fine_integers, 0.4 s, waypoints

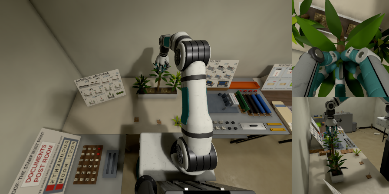R 714 56 381, -1 -1 -100, 60 80 -1, 14, tips 0 -14 146, 14 -5 146, 9 12 146, -9 12 146, -14 -4 146. Base. Head 0 57. Camera 14 187 1048, 54 0 -84, 0 -100 0
71390,5633,38076,-9961,-29709,168,1408,0,-1428,14605,1388,-479,14623,888,1246,14551,-947,1232,14608,-1375,-410,14629,0,0,0,-8,10004

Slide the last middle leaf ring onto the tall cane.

71410,5632,38104,-9963,-29711,166,1816,0,-1705,14615,1656,-548,14637,1084,1473,14581,-1087,1419,14567,-1667,-484,14649,-14,-4,5,-8,10004
